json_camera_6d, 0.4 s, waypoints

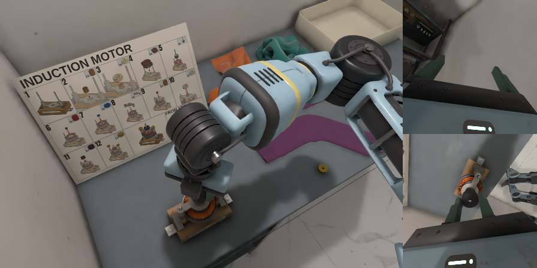R -5 116 549, 0 55 84, 93 30 -19, 37. L 169 797 505, -60 20 78, -33 82 -46, 110. Base. Camera 1507, 0 -54 -84
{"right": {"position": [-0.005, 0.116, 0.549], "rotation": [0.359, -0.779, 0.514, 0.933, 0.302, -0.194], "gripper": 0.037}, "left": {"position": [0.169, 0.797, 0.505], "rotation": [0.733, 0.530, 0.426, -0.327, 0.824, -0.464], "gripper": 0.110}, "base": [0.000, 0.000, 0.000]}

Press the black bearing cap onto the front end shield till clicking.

{"right": {"position": [-0.005, 0.127, 0.566], "rotation": [0.359, -0.779, 0.514, 0.933, 0.306, -0.187], "gripper": 0.024}, "left": {"position": [0.169, 0.797, 0.505], "rotation": [0.733, 0.530, 0.426, -0.326, 0.824, -0.464], "gripper": 0.110}, "base": [0.000, 0.000, 0.000]}
